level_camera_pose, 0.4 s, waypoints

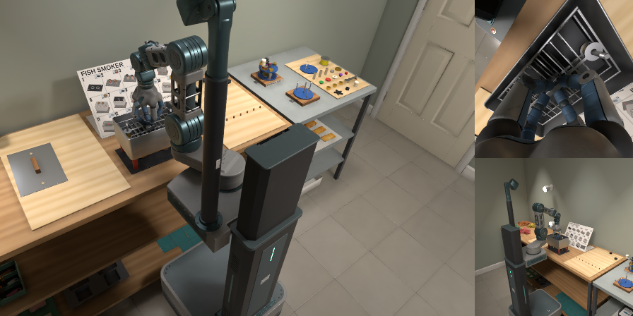R -275 886 1139, 0 100 -1, -59 1 81, 6, tips 0 -12 157, 25 0 156, 0 12 157, -24 0 156. Base. Camera 1063, 6 68 73, 100 -9 0
R431722535500600499441501581006t500500500i500500500m500500500r500500500 B500500500

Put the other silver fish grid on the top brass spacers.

R431723535500600500441500581000t500501499i497500498m500497498r502500498
